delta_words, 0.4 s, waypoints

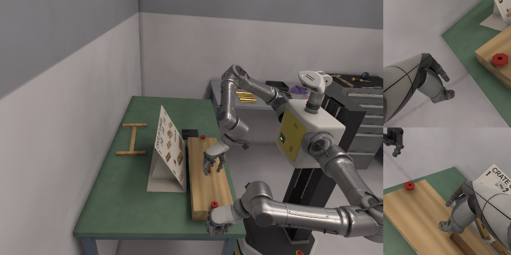R 147 724 844, 1 100 -4, -93 -1 -36, 28, tips 14 20 134, 17 81 136, 7 47 80, -11 43 71. L 146 763 560, 0 100 0, 100 0 1, 14, tips 15 -29 134, 16 -72 135, 7 -47 80, -11 -43 71. Base. Camera 866, 4 51 86, 100 -7 0

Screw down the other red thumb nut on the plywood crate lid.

R left 5 away 89 tipnear 4 cw 13 tipright 1 open 1t500500500i500499500m500500500r500500500 Lt500501499i500500500m500500500r500500500 B500500500
